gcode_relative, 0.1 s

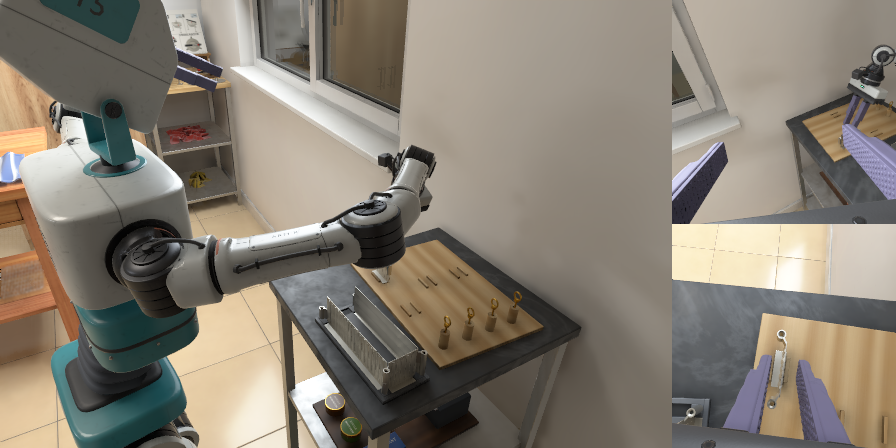R 592 -140 121, 9 38 -92, 98 -22 0, 28. L 376 251 464, 78 -46 -42, -51 -86 -1, 128. Base. Camera -84 -820 719, 53 68 -50, 79 -61 0

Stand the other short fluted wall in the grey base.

T1 G91 G1 X-0.2 Y0.0 Z-5.0 A0.0 B0.0 C0.0 S25.3
